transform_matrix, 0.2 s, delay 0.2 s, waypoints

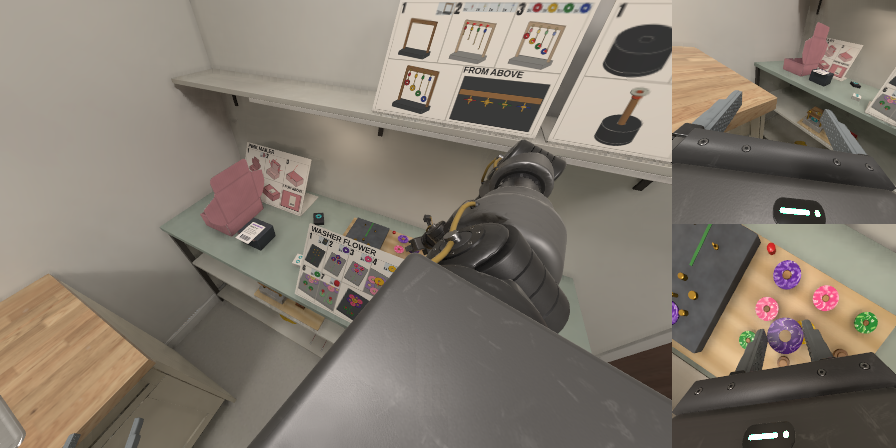R 260 -723 87, 40 -25 -88, -53 -85 0, 49. L 489 256 162, 82 -57 -7, -58 -81 -5, 110. Base. Head -48 45. Camera 105 -60 823, 47 -53 -71, -74 -67 0
right matrix: 0.748 -0.526 0.405 0.260 -0.461 -0.851 -0.252 -0.723 0.477 0.002 -0.879 0.087; gripper: 0.049
left matrix: 0.029 -0.578 0.815 0.489 -0.080 -0.814 -0.575 0.256 0.996 -0.048 -0.070 0.162; gripper: 0.110
base: 0.000 0.000 0.000
head: -0.837 0.785

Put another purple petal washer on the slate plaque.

right matrix: 0.846 -0.270 0.459 0.355 -0.237 -0.963 -0.129 -0.679 0.477 0.000 -0.879 0.087; gripper: 0.043
left matrix: 0.029 -0.579 0.815 0.488 -0.080 -0.814 -0.575 0.256 0.996 -0.048 -0.070 0.163
head: -0.826 0.785
